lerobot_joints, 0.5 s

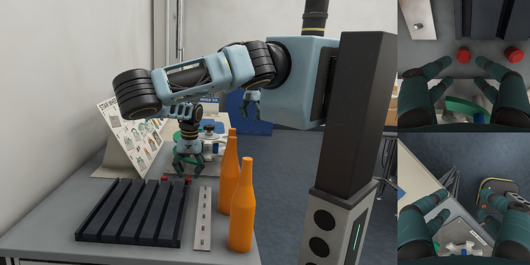R joints 95 63 -105 104 -91 81 32, 463 -307 122, -2 -3 -100, -99 -14 2, 45, tips 19 -31 131, 19 31 131, -19 31 131, -19 -31 131. L joints 60 66 -94 131 58 -70 -66, 332 199 15, 6 -7 -100, 71 71 0, 34, tips 19 25 131, 19 -26 131, -19 -25 131, -19 25 131. Torso joints 731. Base. Camera -345 778 426, 71 -65 -29, -67 -75 4
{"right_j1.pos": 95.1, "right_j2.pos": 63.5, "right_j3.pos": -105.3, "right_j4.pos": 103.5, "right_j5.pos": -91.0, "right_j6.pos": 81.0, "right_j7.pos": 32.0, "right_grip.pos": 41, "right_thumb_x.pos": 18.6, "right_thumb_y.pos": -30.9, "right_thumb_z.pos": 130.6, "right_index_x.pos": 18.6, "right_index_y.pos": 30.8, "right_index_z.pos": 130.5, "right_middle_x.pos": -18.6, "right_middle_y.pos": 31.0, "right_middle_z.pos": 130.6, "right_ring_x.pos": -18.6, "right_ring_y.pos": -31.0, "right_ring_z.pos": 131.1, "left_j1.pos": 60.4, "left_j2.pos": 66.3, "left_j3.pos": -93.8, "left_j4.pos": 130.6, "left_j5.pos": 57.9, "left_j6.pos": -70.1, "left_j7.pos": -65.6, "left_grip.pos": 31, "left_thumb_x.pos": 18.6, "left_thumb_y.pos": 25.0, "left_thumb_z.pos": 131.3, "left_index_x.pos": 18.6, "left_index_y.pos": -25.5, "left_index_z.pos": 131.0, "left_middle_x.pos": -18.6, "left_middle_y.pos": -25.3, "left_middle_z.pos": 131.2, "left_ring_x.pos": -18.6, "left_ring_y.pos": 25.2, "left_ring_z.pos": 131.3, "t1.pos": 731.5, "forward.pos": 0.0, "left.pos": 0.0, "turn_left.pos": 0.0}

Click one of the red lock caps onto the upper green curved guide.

{"right_j1.pos": 95.1, "right_j2.pos": 63.5, "right_j3.pos": -105.3, "right_j4.pos": 103.5, "right_j5.pos": -91.0, "right_j6.pos": 81.0, "right_j7.pos": 32.0, "right_grip.pos": 41, "right_thumb_x.pos": 18.6, "right_thumb_y.pos": -31.2, "right_thumb_z.pos": 130.6, "right_index_x.pos": 18.6, "right_index_y.pos": 30.7, "right_index_z.pos": 130.5, "right_middle_x.pos": -18.6, "right_middle_y.pos": 31.2, "right_middle_z.pos": 130.7, "right_ring_x.pos": -18.6, "right_ring_y.pos": -31.5, "right_ring_z.pos": 131.0, "left_j1.pos": 59.0, "left_j2.pos": 65.5, "left_j3.pos": -94.6, "left_j4.pos": 129.1, "left_j5.pos": 56.0, "left_j6.pos": -68.5, "left_j7.pos": -65.4, "left_grip.pos": 5, "left_thumb_x.pos": 18.6, "left_thumb_y.pos": 9.1, "left_thumb_z.pos": 128.3, "left_index_x.pos": 18.6, "left_index_y.pos": -6.1, "left_index_z.pos": 125.9, "left_middle_x.pos": -18.6, "left_middle_y.pos": -4.7, "left_middle_z.pos": 126.1, "left_ring_x.pos": -18.6, "left_ring_y.pos": 4.5, "left_ring_z.pos": 126.2, "t1.pos": 731.5, "forward.pos": 0.0, "left.pos": -0.1, "turn_left.pos": 0.0}
